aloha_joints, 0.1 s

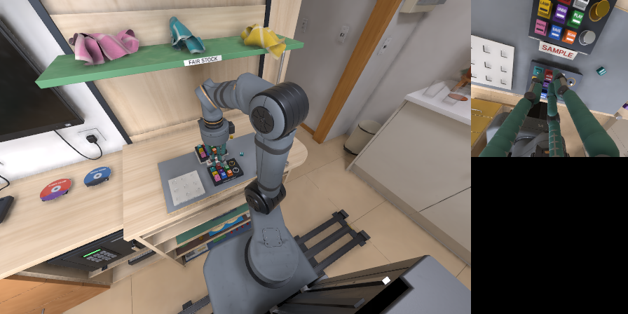R joints 20 -38 -3 115 -23 81 115, 445 22 67, 0 0 -100, 87 -50 0, 24. Torso joints 609. Base. Head -24 48. Camera 12 136 582, 61 -28 -74, -41 -91 0
[0.357, -0.669, -0.055, 2.002, -0.400, 1.411, 2.000, 0.19, 0.609, 0.000, 0.000, 0.000, -0.423, 0.833]

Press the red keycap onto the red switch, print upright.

[0.354, -0.669, -0.055, 2.001, -0.401, 1.412, 2.003, 0.19, 0.609, 0.000, 0.000, 0.000, -0.423, 0.833]
